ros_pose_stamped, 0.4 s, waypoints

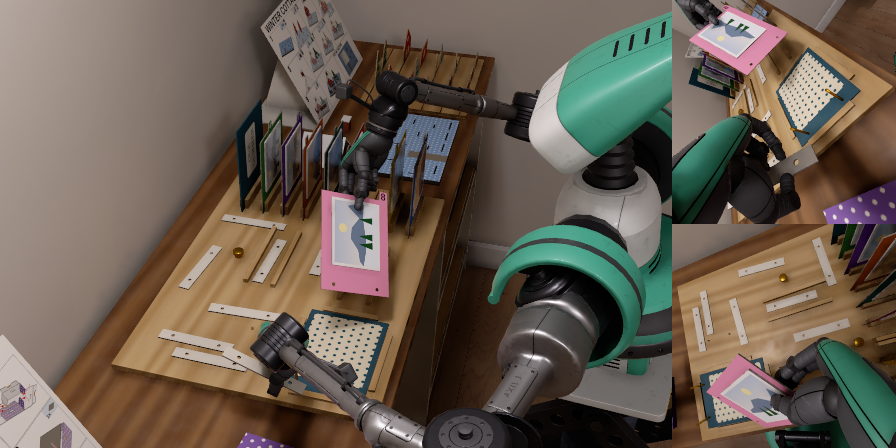R 474 -52 1013, -34 72 -60, 71 -22 -67, 0, tips 16 39 125, 24 54 126, 7 54 125, -10 42 56, -22 42 51. L 440 301 910, 29 6 -96, -18 98 0, 9, tips 18 -30 107, 19 -62 109, 6 -45 63, -10 -43 55, -22 -42 51. Base. Camera -58 1115 1923, 35 -72 -60, -90 -44 0
right_pose: {position: {x: 0.4741, y: -0.0524, z: 1.0128}, orientation: {x: -0.781, y: -0.436, z: -0.031, w: 0.446}}
right_gripper: {position: 0.0003}
right_thumb: {thumb_x: 0.0157, thumb_y: 0.0388, thumb_z: 0.1246}
right_index: {index_x: 0.0242, index_y: 0.0544, index_z: 0.1256}
right_middle: {middle_x: 0.0072, middle_y: 0.0538, middle_z: 0.1255}
right_ring: {ring_x: -0.0100, ring_y: 0.0424, ring_z: 0.0559}
right_little: {little_x: -0.0220, little_y: 0.0416, little_z: 0.0508}
left_pose: {position: {x: 0.4399, y: 0.3010, z: 0.9101}, orientation: {x: -0.089, y: 0.985, z: 0.016, w: 0.149}}
left_gripper: {position: 0.0085}
left_thumb: {thumb_x: 0.0178, thumb_y: -0.0299, thumb_z: 0.1069}
left_index: {index_x: 0.0187, index_y: -0.0622, index_z: 0.1086}
left_middle: {middle_x: 0.0065, middle_y: -0.0447, middle_z: 0.0632}
left_ring: {ring_x: -0.0104, ring_y: -0.0434, ring_z: 0.0555}
left_little: {little_x: -0.0220, little_y: -0.0419, little_z: 0.0508}
base: {forward: 0.0000, left: 0.0000, turn_left: 0.000}

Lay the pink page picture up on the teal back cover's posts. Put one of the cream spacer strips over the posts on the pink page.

right_pose: {position: {x: 0.4605, y: -0.0110, z: 0.9985}, orientation: {x: -0.791, y: -0.307, z: 0.001, w: 0.529}}
right_gripper: {position: 0.0002}
right_thumb: {thumb_x: 0.0170, thumb_y: 0.0538, thumb_z: 0.1190}
right_index: {index_x: 0.0224, index_y: 0.0489, index_z: 0.1234}
right_middle: {middle_x: 0.0062, middle_y: 0.0472, middle_z: 0.1227}
right_ring: {ring_x: -0.0102, ring_y: 0.0426, ring_z: 0.0557}
right_little: {little_x: -0.0217, little_y: 0.0416, little_z: 0.0507}
left_pose: {position: {x: 0.4399, y: 0.3006, z: 0.9099}, orientation: {x: -0.089, y: 0.985, z: 0.016, w: 0.144}}
left_gripper: {position: 0.0000}
left_thumb: {thumb_x: 0.0183, thumb_y: -0.0354, thumb_z: 0.1035}
left_index: {index_x: 0.0190, index_y: -0.0549, index_z: 0.1050}
left_ring: {ring_x: -0.0106, ring_y: -0.0437, ring_z: 0.0553}
left_little: {little_x: -0.0215, little_y: -0.0415, little_z: 0.0514}
base: {forward: 0.0002, left: -0.0002, turn_left: 0.000}
